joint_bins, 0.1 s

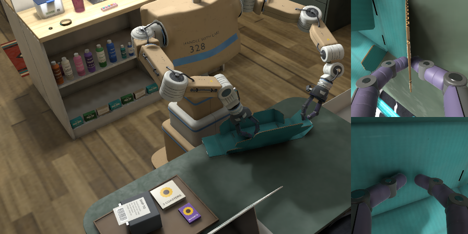R joints 84 14 -106 95 -47 -23 96, 423 -22 23, 28 36 -89, 32 84 44, 9, tips 0 -12 145, 0 14 147. L joints 79 37 -101 59 -39 38 20, 508 207 43, 10 -71 -70, 26 69 -67, 0, tips 0 8 147, 0 -8 147. Torso joints 411. Base. Camera 1356 -911 1196, -67 38 -64, 55 83 -9

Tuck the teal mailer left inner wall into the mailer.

128 128 128 128 128 128 128 37 128 128 128 128 128 128 128 128 128 128 128 128 128 1 128 125 126 128 133 125 128 128 128 128
